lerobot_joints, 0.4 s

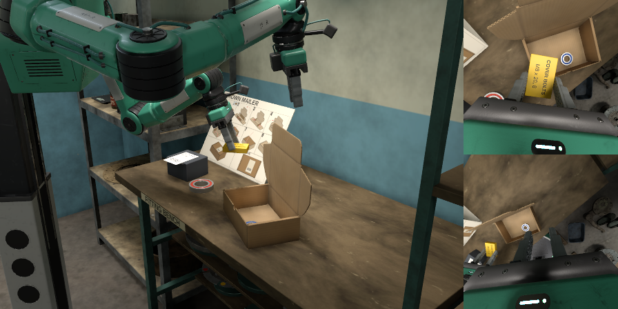R joints 74 47 -66 98 76 -93 47, 646 -262 435, 17 7 -98, 0 -100 -8, 30. L joints 17 5 -37 111 8 -101 25, 520 31 232, 34 -11 -93, -27 -96 2, 47. Torso joints 915. Base. Camera 429 -1245 669, 6 94 -35, 100 -7 -1
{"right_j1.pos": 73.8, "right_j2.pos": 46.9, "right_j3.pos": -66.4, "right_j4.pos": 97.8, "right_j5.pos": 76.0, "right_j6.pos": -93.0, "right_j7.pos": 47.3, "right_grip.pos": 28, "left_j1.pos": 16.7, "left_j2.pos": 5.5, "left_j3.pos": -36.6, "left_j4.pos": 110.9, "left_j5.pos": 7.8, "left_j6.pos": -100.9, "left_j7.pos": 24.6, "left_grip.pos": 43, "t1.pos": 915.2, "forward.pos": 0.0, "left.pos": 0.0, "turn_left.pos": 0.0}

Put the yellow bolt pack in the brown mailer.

{"right_j1.pos": 73.8, "right_j2.pos": 46.9, "right_j3.pos": -66.4, "right_j4.pos": 97.9, "right_j5.pos": 76.1, "right_j6.pos": -93.0, "right_j7.pos": 47.3, "right_grip.pos": 28, "left_j1.pos": 23.0, "left_j2.pos": -4.3, "left_j3.pos": -41.4, "left_j4.pos": 93.7, "left_j5.pos": 2.9, "left_j6.pos": -93.7, "left_j7.pos": 27.1, "left_grip.pos": 34, "t1.pos": 915.2, "forward.pos": 0.0, "left.pos": 0.0, "turn_left.pos": 0.0}
